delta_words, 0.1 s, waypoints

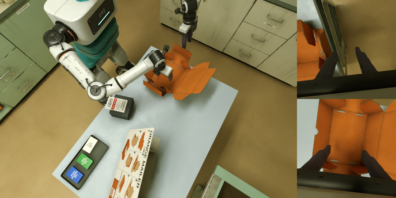R 78 867 488, 18 96 23, 81 -1 -59, 96. L 236 861 710, 12 99 -10, 59 0 80, 54. Base. Camera 955, -1 93 35, 100 1 0

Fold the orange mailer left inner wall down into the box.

R left 34 up 5 near 47 tipnear 3 tipleft 2 open 32 L down 1 tipaway 0 B500500500
